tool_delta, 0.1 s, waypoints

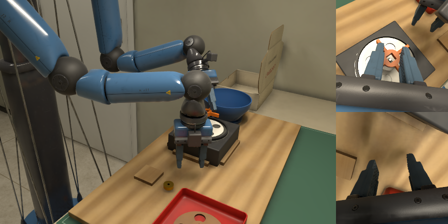R 72 491 665, 0 100 0, 100 0 6, 50. L 130 407 824, 17 67 -72, -97 0 -23, 29. Base. Camera 557, 1 46 89, 100 -2 0

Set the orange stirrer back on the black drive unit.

R500500499500500501500 L500500499500500500472 B500499500
